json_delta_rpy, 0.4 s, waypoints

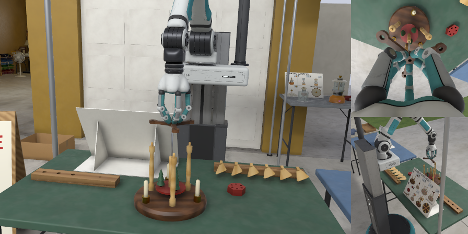R 563 -46 296, -1 0 -100, 46 89 0, 18, tips 0 -16 146, 16 -6 146, 10 15 146, -10 14 146, -15 -4 146. Base. Camera 1560 106 529, -97 -14 -22, -15 99 3

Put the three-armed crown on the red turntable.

{"arm": {"position": {"x": 0.8, "y": -0.2, "z": -5.3}, "grip": 0.09, "thumb": {"thumb_x": 0.0, "thumb_y": 25.1, "thumb_z": -17.0}, "index": {"index_x": -33.1, "index_y": 14.7, "index_z": -28.0}, "middle": {"middle_x": -22.6, "middle_y": -29.2, "middle_z": -29.0}, "ring": {"ring_x": 23.0, "ring_y": -27.0, "ring_z": -28.0}, "little": {"little_x": 36.9, "little_y": 5.3, "little_z": -30.0}}, "base": {"forward": 0.1, "left": 0.0, "turn_left": 0.0}}
